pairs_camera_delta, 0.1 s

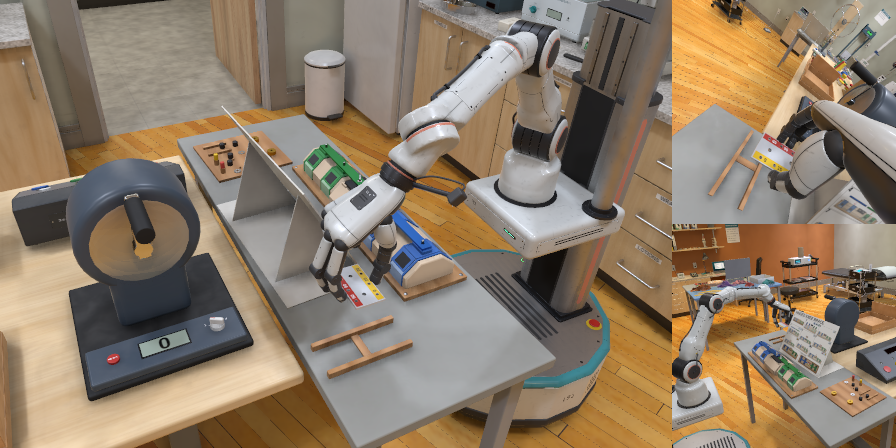R 37 104 1029, -2 81 58, -90 25 -37, 53, tips 21 29 176, 34 103 178, 9 104 177, -15 61 80, -31 59 72. Base. Camera 825, 2 -81 -59

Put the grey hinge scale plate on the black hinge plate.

position x=+29 y=-28 z=+36 rotation rx=+0.5 ry=+0.2 rz=-0.5 grip=-14 thumb thumb_x=+1 thumb_y=+13 thumb_z=-2 index index_x=-1 index_y=-7 index_z=-1 middle middle_x=+0 middle_y=-6 middle_z=-2 ring ring_x=+0 ring_y=+0 ring_z=+0 little little_x=+1 little_y=+0 little_z=+0 | base forward=+0 left=+0 turn_left=+0.0
